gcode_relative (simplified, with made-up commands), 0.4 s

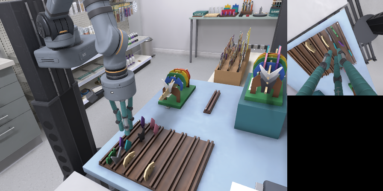R 440 -280 916, 0 0 -100, -100 -2 0, 21. Base. Camera 696 -759 1342, -31 81 -49, 95 30 -9

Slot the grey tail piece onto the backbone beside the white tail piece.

G91 G1 X-13.4 Y-53.2 Z-13.6 A0.1 B0.1 C-11.9 S21.2
